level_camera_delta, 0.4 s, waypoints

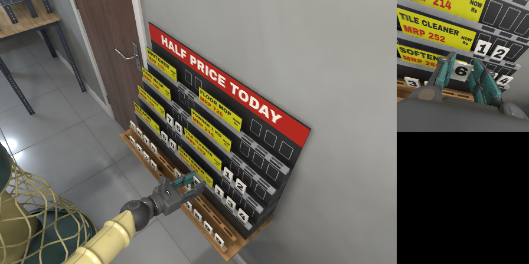R -16 793 479, 73 27 62, 64 3 -77, 39. Base. Camera 989, 0 74 67, 100 1 0

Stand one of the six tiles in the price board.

R621458414510501494491 B500500500
